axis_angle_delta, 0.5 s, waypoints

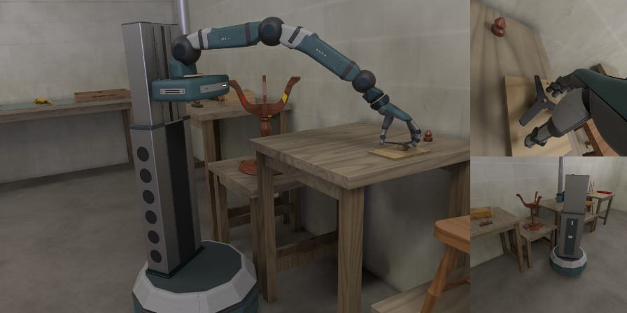R 810 125 841, 0 0 -100, 99 14 0, 85, tips 15 -2 126, 24 98 126, 6 99 126. Base. Camera 922 -1226 1154, -47 85 -26, 88 47 -6

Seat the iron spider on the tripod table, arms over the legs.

position: -1.3 0.5 -0.4; rotation: -0.01 0.01 1.00 0.5; gripper: 8.7; thumb: 0.0 -0.2 -0.1; index: 0.0 0.0 0.0; middle: 0.0 -0.1 0.0
base: 0.0 0.0 0.0
